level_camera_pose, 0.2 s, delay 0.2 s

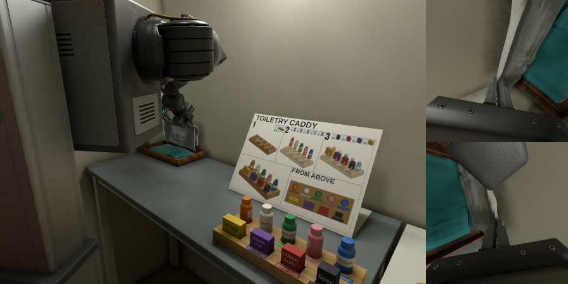R -111 247 1226, 27 63 72, 47 -74 48, 4. L -239 247 1347, 28 64 72, -47 74 -48, 4. Camera 1219, 0 27 96, 100 1 0
R472562556527563572547426548004 L440562587528564572453574452004

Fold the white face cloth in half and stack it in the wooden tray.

R472562556528563572547425548004 L440562587528564572453574452005
